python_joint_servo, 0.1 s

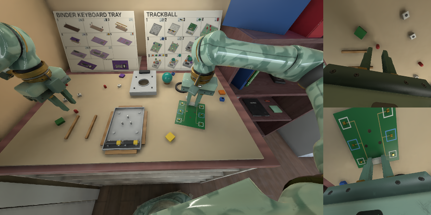R joints 103 54 -83 121 131 -117 -43, 460 -225 28, -1 0 -100, 51 86 0, 22. L joints 96 44 -66 98 138 -138 -15, 552 240 62, -1 -1 -100, 87 -49 0, 25. Torso joints 189. Base. Head -16 51. Camera 209 -21 365, 60 -17 -78, -27 -96 0
right.servo_j([1.802, 0.947, -1.450, 2.115, 2.288, -2.040, -0.759])
right.gripper.move(0.022)
left.servo_j([1.668, 0.765, -1.149, 1.703, 2.404, -2.406, -0.264])
left.gripper.move(0.025)
torso.move(0.189)
base.move(0.000, 0.000, 0.000)
head.move(-0.277, 0.893)

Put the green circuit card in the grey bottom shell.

right.servo_j([1.812, 0.946, -1.450, 2.116, 2.301, -2.046, -0.754])
right.gripper.move(0.000)
